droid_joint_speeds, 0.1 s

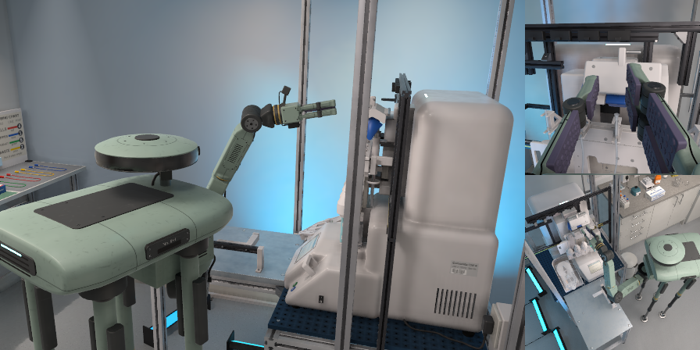R joints -36 101 25 98 92 54 -20, 668 -185 593, 51 -84 18, -86 -51 1, 28. Torso joints 612. Base. Camera -597 -852 785, 78 56 -28, 59 -81 2

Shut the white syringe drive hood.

[-0.25, -0.17, -0.30, 0.19, -0.23, 0.20, 0.05, 0.43, -0.009, 0.000, 0.000, 0.00]
